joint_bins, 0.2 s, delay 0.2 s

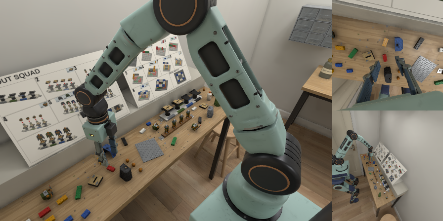R joints -19 34 9 104 -7 43 1, 466 215 76, -1 0 -100, 51 -86 0, 54. Torso joints 385. Base. Camera -9 336 635, 60 -51 -61, -64 -77 1

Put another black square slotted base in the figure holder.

119 135 128 122 126 127 136 99 128 128 128 128
